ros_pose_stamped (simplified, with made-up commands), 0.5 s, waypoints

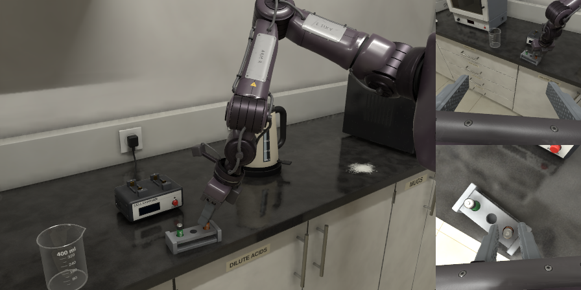R 448 -419 60, 22 -34 -91, -83 -56 0, 27. L 393 80 353, 41 -81 -41, -90 -43 -5, 110. Camera 888 267 538, -53 -77 -34, -82 57 0
right_pose: {position: {x: 0.4482, y: -0.4191, z: 0.0602}, orientation: {x: 0.865, y: -0.458, z: 0.181, w: 0.099}}
right_gripper: {position: 0.0266}
left_pose: {position: {x: 0.3930, y: 0.0805, z: 0.3532}, orientation: {x: 0.705, y: -0.457, z: 0.469, w: 0.273}}
left_gripper: {position: 0.1100}

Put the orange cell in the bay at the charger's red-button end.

right_pose: {position: {x: 0.4485, y: -0.4187, z: 0.0602}, orientation: {x: 0.865, y: -0.458, z: 0.181, w: 0.099}}
right_gripper: {position: 0.0089}
left_pose: {position: {x: 0.3927, y: 0.0805, z: 0.3532}, orientation: {x: 0.704, y: -0.458, z: 0.470, w: 0.272}}
